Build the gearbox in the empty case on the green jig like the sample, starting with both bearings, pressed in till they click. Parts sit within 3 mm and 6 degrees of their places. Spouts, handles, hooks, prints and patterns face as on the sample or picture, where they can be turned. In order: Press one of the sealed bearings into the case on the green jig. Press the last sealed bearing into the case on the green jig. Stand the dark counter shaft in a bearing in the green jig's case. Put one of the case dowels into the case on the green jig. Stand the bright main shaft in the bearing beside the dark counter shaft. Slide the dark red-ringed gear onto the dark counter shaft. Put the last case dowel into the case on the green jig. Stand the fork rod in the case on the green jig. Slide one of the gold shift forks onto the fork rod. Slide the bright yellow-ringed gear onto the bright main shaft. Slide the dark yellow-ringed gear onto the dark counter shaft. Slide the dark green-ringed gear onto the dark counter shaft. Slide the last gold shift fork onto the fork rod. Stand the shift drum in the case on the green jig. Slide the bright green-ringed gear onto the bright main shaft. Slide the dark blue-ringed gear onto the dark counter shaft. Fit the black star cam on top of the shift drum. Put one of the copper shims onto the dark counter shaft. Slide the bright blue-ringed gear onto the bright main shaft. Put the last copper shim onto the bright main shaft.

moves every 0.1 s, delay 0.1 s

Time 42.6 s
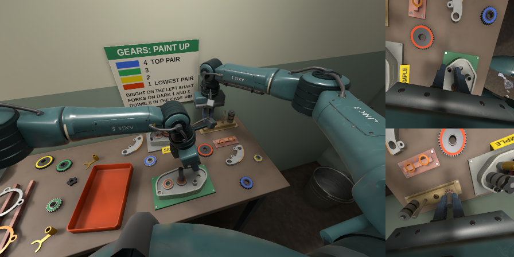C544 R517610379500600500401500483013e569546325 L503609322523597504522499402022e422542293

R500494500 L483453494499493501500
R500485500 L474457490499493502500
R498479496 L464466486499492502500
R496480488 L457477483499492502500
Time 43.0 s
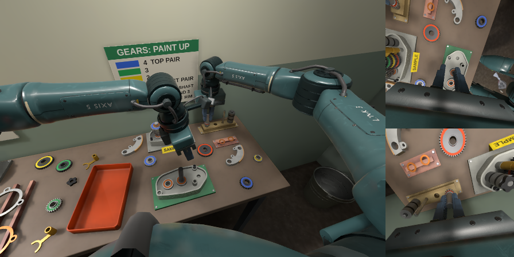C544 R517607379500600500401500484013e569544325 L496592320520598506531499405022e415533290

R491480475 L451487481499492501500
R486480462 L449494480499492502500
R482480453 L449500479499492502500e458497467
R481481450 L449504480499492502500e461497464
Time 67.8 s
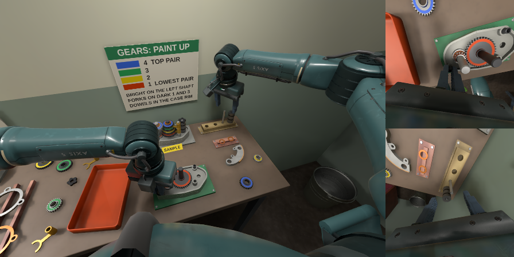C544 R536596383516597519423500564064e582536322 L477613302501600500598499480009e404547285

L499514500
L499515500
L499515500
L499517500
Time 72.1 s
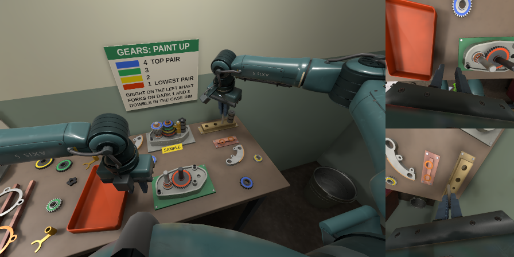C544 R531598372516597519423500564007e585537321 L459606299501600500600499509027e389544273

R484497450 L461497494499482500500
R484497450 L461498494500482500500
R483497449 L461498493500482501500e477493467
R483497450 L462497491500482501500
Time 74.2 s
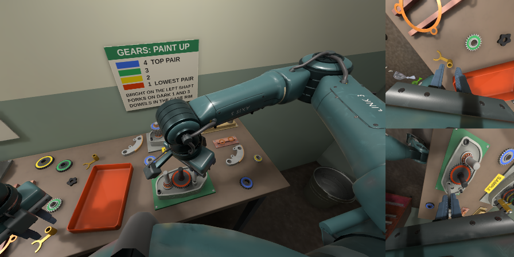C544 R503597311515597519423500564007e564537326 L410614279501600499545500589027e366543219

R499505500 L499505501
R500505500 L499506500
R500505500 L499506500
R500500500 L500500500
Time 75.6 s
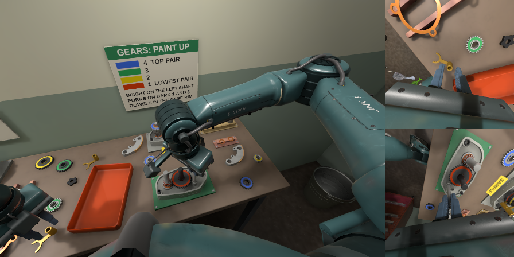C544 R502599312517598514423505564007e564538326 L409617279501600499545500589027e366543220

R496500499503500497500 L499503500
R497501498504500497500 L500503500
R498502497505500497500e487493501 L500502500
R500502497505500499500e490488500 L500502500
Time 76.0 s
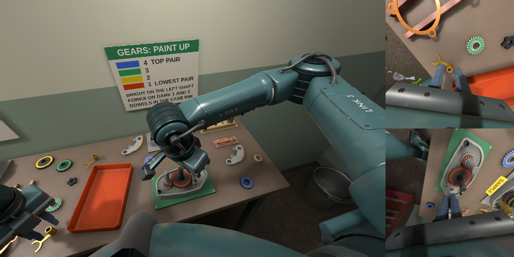C544 R501598311522596519423505564007e558537327 L409618279501600499545500589027e366544220

R501502496504500502500 L500502500
R503502496503499504500e507494500 L501502500
R504502496503499505500e507496499 L501502500
R504502497502500505500 L500502500
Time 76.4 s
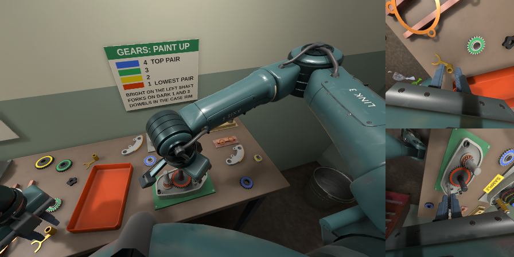C544 R502598310517595526423496564007e559533327 L409618279501600499545500589027e366544220

R505502499499500505500 L499502500
R505502501497500504500 L500502500
R505502502497500504500 L500502500
R505502502497500505500 L500502500
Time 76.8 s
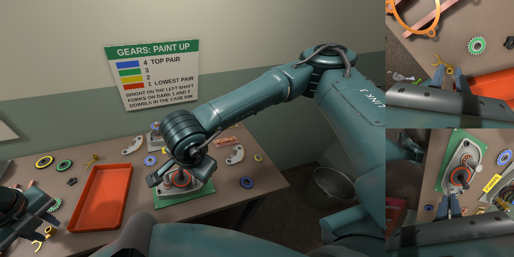C544 R503598310510597524423492564007e566534326 L409619279501600500545500589027e366544220

R504502503496500503500 L500502500
R502502503494500500500 L500502500
R499501503493500498500 L500503500
R499501504494500498500
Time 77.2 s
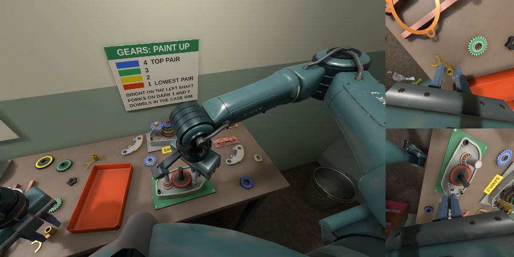C544 R504599312508598517423495564007e570535325 L409620279501600499545500589027e366544220

R499500504495500498500 L500502500
R498500502497500496500
R496500501500499494500
R496500501501499494500
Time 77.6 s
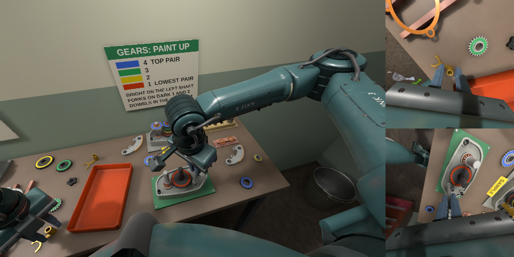C544 R503599312514598511423504564007e567535326 L409621279501600499545500589027e366545220

R496499501501500494500
R496499500502500496500
R497500498505500499500
R498500497506500501500
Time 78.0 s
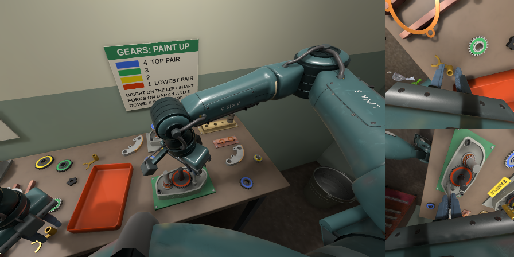C544 R502599312521597514423507564007e560534327 L409621279501600499545500589027e366545220

R498500496506500502500
R499500497504500503500
R500500499501500505500
R502500500499500506500
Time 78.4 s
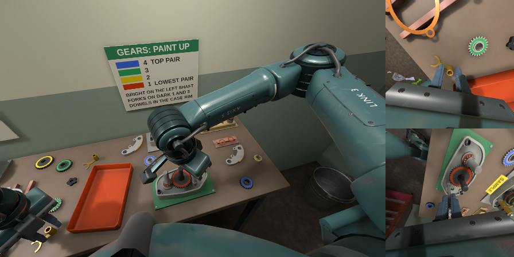C544 R502599311519596520423502564007e561533327 L409621279501600499545500589027e366545220

R501502500
R500504500499500502500
R500505500
R500505500
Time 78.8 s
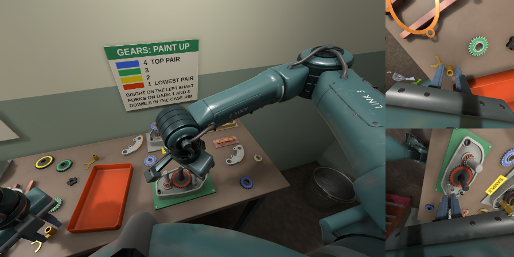C544 R503600311515597519423500564007e563535326 L409621279501600499545500589027e366545220

R499505500
R499505500
R499505500
R499505500
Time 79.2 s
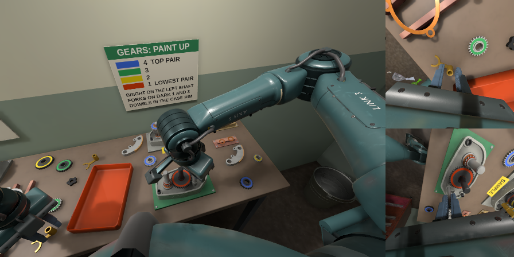C544 R502602311516597519423500564007e563536327 L409621279501600499545500589027e366545220

R499505499
R499505499
R499505499
R499505500
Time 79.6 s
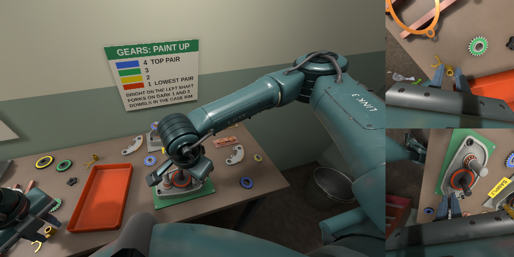C544 R502604311516597519424500564007e563537327 L409621279501600499545500589027e366545220

R499504499
hold
hold
R500500500500500500500
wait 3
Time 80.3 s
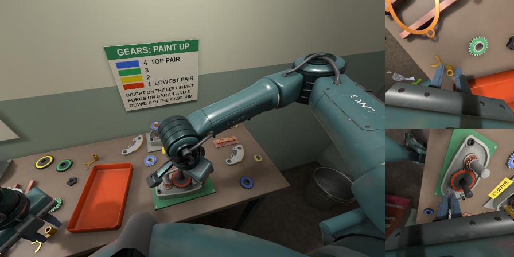C544 R503605311516597519424500565007e563538327 L409621279501600499545500589027e366545220

R500500500500500500513 L500500501499500500473
hold
L500500500500500500500
hold
hold
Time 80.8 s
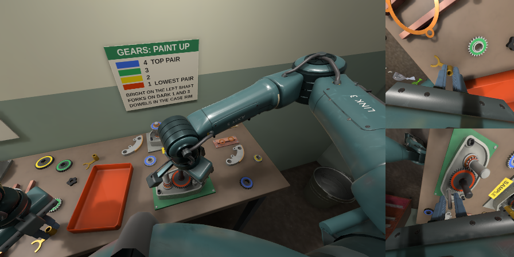C544 R503605311516597519424500565020e563538327 L409621279501600499545501589014e366545221

hold
R500499500 L500499500
R500491500 L501491500500501500500
R500482500 L502481501500504500500
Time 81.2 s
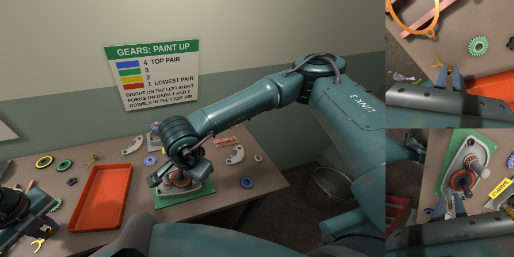C544 R503605311516597519424500565020e563537327 L409620279501600499545501589013e366544220

R500476500500500501500 L509468504500509500500
R503476503 L519460506500513500500
R511486514498500501500 L530461510500515500500
R520497525497500502500 L539468514500516500500
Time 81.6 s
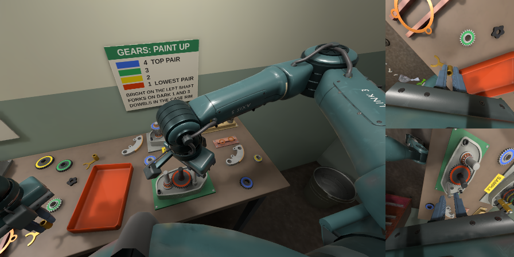C544 R503595312515597519423499564020e568532326 L414606281501600499558500582013e367542226

R529507533496500503500 L547476516500516500500e509495552
R535514534496500503500 L550483517500516499500e514493556
R541516530496500503500 L551489517500516499500
R545516525496500503500 L551492517500515500500
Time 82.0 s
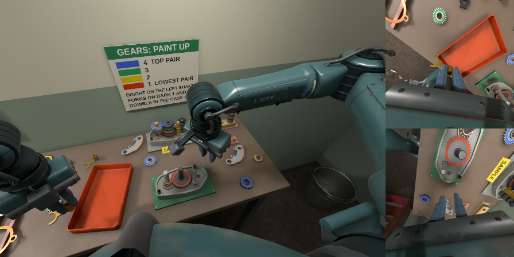C544 R517598326511599513424500564020e588535319 L434596287501600499576500565013e372539249

R549517519496500504500 L553494517500516500500
R550517514496500504500e545506468 L552495518500516500500
R549516511496500503500e539503468 L552496517500515499500
R549516510496500503500e534503467 L552496517501516499500
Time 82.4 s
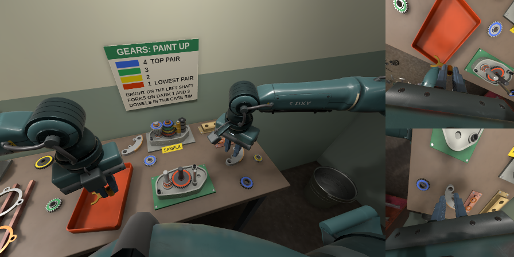C544 R538606334505600507424499565020e608539306 L456594295500600498589501545013e388539273

R548517509496500503500 L552496517501516499500
R544518508497500503500 L551496517501515500500
R533517506498500502500 L550497516500515500500
R520513503498500501500 L549497516500515499500
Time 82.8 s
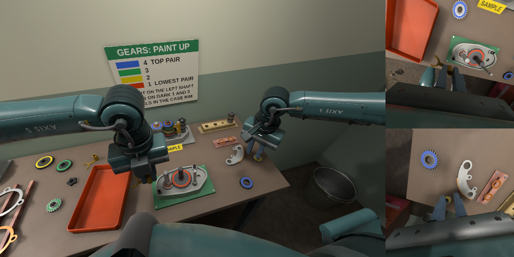C544 R556613337501600502424499565020e616540296 L476593301500600499596500526013e403539285

R508507502 L547499516500515499500
L544501515501514500500
R500500500 L533503511501510500500
L520504507501507499500
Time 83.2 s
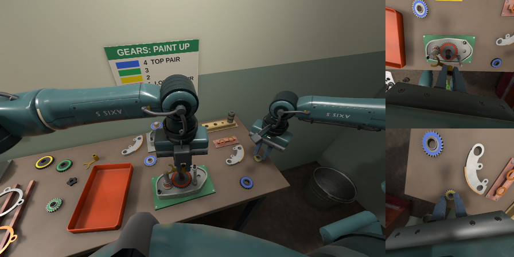C544 R562616338500600500424500565020e618541293 L499593308499600499600501502013e427538294

L509503504
L503502502500501500500
hold
hold
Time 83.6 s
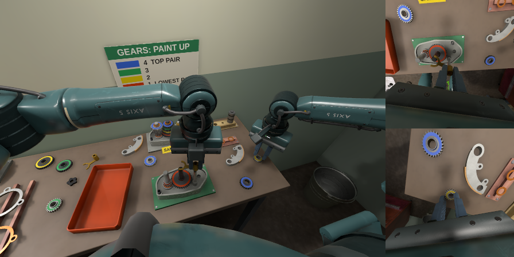C544 R562616338500600500424500565020e618541293 L503594310500600499600500498013e429539295

hold
L499501499
L499503498
L499504498
L499504499
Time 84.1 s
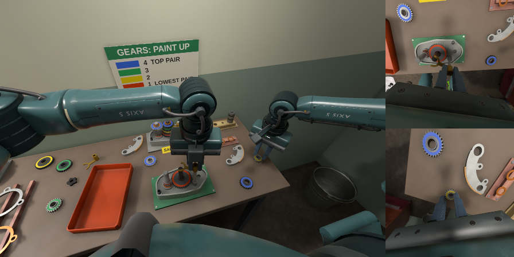C544 R562616338500600500424500565020e618541293 L502595309500600499600500498013e429539295

L499504500
L499505500
L500505500
L500504500
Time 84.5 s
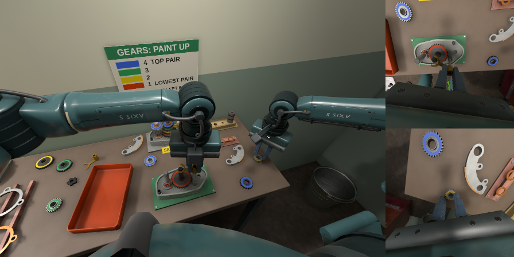C544 R562616338500600500424500565020e618541293 L502597309500600499600500498013e428541295

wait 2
L500500500
hold
R500500500500500500522 L500501500
R500501501 L500506500
R500502501 L500513500
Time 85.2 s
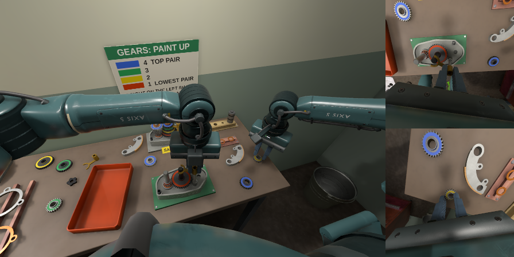C544 R562616338500600500424500565026e618541293 L502598309500600499600500498013e428541295

R500504501 L500520500
R500505502 L500524500
R500506502 L500522500
R500506502 L500516500
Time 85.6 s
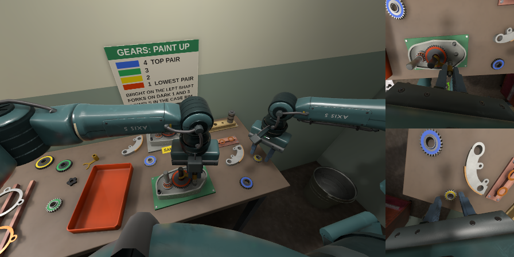C544 R562618338500600500424500565042e618541294 L502607309500600499600500498013e429546294

R501510501 L500509500
R500512501
R500509500
R500503500
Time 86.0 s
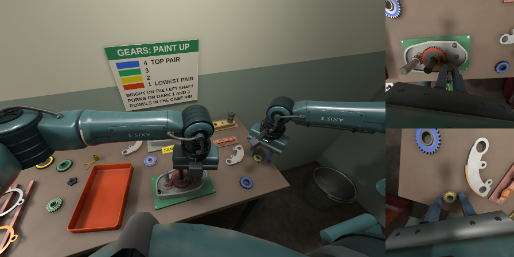C544 R562622339500600500424500565042e617543295 L502609309499600500600501498013e429547295

hold
hold
L500503500499499499500
L500501500499497499500
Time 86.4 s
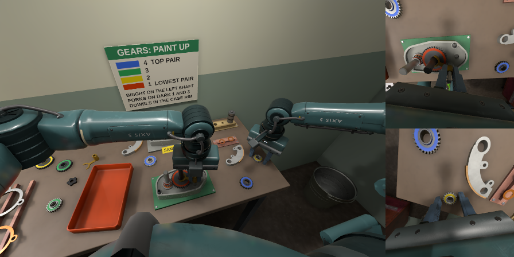C544 R562622339500600500424500565042e617543295 L502609309499600500600501498013e430547295

L501499500500496499500
L501498500
L500498500500500499500
L500499500500504500500
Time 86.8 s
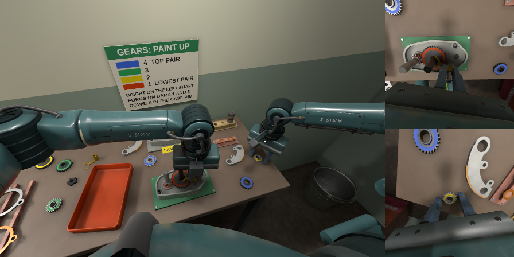C544 R562622339500600500424500565042e617543295 L503608309500600500600500502013e429547294

L500500500500507500500
L500500500500506500500
L500500500500502500500
L500499500500498500500
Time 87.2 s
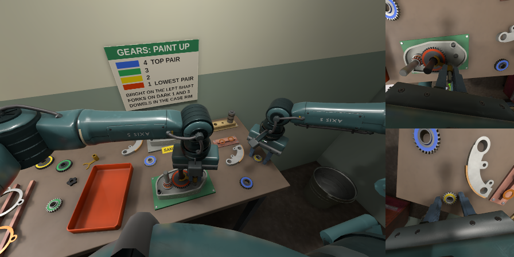C544 R562622339500600500424500565042e617543295 L503608309500600500600500494013e429546294

L500500500500495500500
L500501500
L500503500500500500500
L500504500
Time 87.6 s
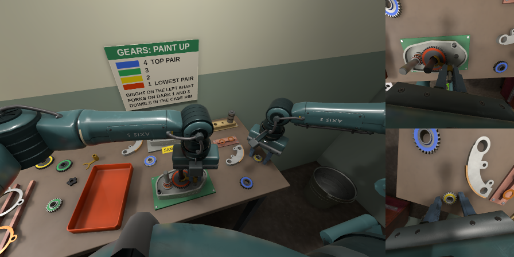C544 R562622339500600500424500565042e617543295 L503609309500600500600500498013e429547294

L500504500
hold
hold
L500500500
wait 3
R500500500500499500460 L500500500500500500510
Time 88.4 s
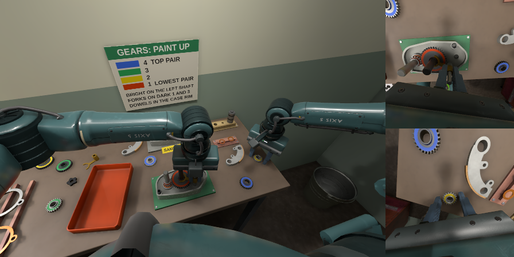C544 R562622339500600500424500565042e617543295 L503610309500600500600500498013e429547294

R500500500500499500460 L500500500500500500508
R500500500500500500460
R500500500500501500467
hold
